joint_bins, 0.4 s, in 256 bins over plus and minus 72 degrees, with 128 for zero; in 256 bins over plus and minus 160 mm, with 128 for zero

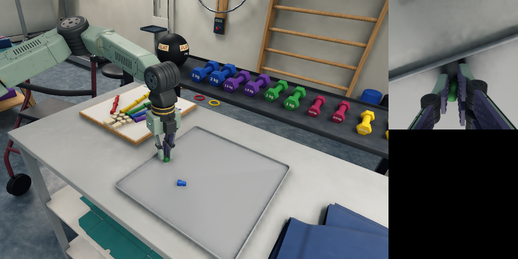R joints 5 109 97 93 71 83 -167, 561 -427 24, 0 0 -100, 95 -32 0, 10. Torso joints 569. Base. Camera 126 -839 511, 68 48 -55, 60 -80 5

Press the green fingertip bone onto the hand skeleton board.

128 130 124 126 126 132 129 0 128 128 128 128
